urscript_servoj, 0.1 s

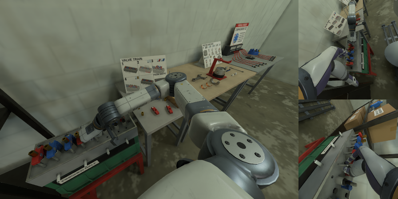R joints 84 38 -96 120 54 -48 3, 493 -10 79, 42 -6 -91, 14 99 -1, 5, tips 15 31 125, 16 57 127, 6 44 65, -10 41 58, -22 41 52. L joints 64 63 -20 112 113 -102 -17, 410 285 320, 1 0 -100, -34 94 0, 96, tips 15 12 123, 21 -106 124, 4 -106 125, -13 -107 122, -28 -104 102. Torso joints 628. Base. Head -40 40. Camera 115 -54 549, 59 -49 -65, -64 -77 0
servoj([1.4646, 0.6547, -1.6681, 2.0859, 0.9405, -0.8463, 0.0609]) # right
rq_move(242) # right
set_thumb([0.015, 0.031, 0.125]) # right
set_index([0.016, 0.057, 0.127]) # right
set_middle([0.006, 0.044, 0.065]) # right
set_ring([-0.010, 0.041, 0.058]) # right
set_little([-0.022, 0.041, 0.052]) # right
servoj([1.1220, 1.1071, -0.3456, 1.9584, 1.9658, -1.7858, -0.2998]) # left
rq_move(0) # left
set_thumb([0.015, 0.012, 0.123]) # left
set_index([0.021, -0.106, 0.124]) # left
set_middle([0.004, -0.106, 0.125]) # left
set_ring([-0.013, -0.107, 0.122]) # left
set_little([-0.028, -0.104, 0.102]) # left
set_torso([0.628])
set_base([0.000, 0.000, 0.0000])
set_head([-0.6954, 0.7011])

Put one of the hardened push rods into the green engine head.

servoj([1.5218, 0.6690, -1.6294, 2.1071, 1.0251, -0.8760, 0.0512]) # right
rq_move(223) # right
set_thumb([0.015, 0.030, 0.125]) # right
set_index([0.015, 0.068, 0.126]) # right
set_middle([0.006, 0.044, 0.069]) # right
set_ring([-0.010, 0.040, 0.064]) # right
set_little([-0.021, 0.039, 0.055]) # right
set_base([0.000, 0.000, 0.0001])
